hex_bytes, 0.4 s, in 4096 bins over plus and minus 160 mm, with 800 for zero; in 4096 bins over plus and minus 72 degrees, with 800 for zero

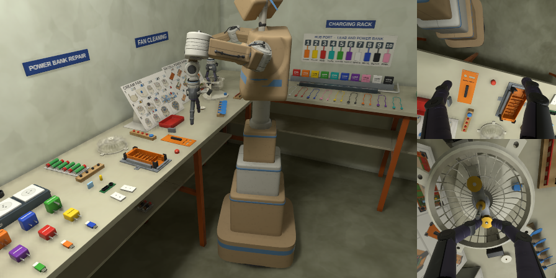R -2 620 2154, 0 100 -1, 78 0 -62, 15, tips 0 -16 144, 0 16 145. L -85 538 1306, -1 100 0, -19 0 -98, 126, tips 0 75 146, 0 -74 147. Base. Camera 1587, -2 46 89, 100 4 0

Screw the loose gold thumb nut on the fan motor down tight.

80080080080780C8A2FEA800800800800800800800800800800800800000800800800800800800800800800
